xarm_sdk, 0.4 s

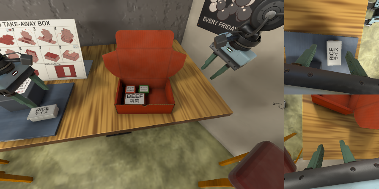R 571 -255 183, 18 19 -97, 83 49 25, 41. L 499 393 124, 0 -18 -98, -100 1 0, 75. Base. Head 0 50. Camera 226 0 458, 64 0 -77, 0 -100 0
right.set_servo_cartesian([570.9, -255.4, 182.7, 165.3, -3.8, 121.4])
right.set_gripper_position(313)
left.set_servo_cartesian([499.2, 392.7, 124.4, -179.7, -10.1, -90.7])
left.set_gripper_position(582)
base.move(0.0, 0.0, 0.0)
head.move(0.0, 50.1)

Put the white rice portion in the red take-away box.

right.set_servo_cartesian([570.8, -255.3, 182.5, 165.4, -3.8, 121.4])
left.set_servo_cartesian([482.2, 454.0, 123.2, -180.3, -13.7, -77.5])
base.move(0.0, 0.1, 0.0)
